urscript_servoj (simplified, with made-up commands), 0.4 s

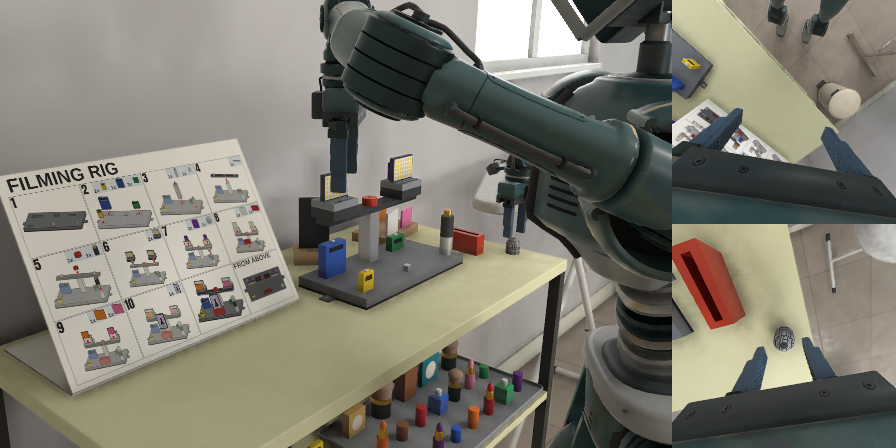R joints 88 126 -109 90 -88 70 -1, 94 -675 56, 0 0 -100, -59 -81 0, 50. L joints 113 12 -89 88 -67 96 -103, 416 -12 323, 0 0 -100, 0 100 0, 110. Torso joints 488. Base. Camera 296 927 534, 13 -95 -29, -99 -14 1
right: servoj([1.5330, 2.2033, -1.8981, 1.5650, -1.5415, 1.2157, -0.0203])
right: rq_move(140)
left: servoj([1.9787, 0.2095, -1.5591, 1.5312, -1.1742, 1.6796, -1.7956])
left: rq_move(0)
set_torso([0.488])
set_base([0.000, 0.000, 0.0000])

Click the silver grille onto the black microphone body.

right: servoj([1.5574, 2.1662, -2.0130, 1.5306, -1.5463, 1.1153, -0.0150])
set_base([0.000, 0.000, -0.0001])
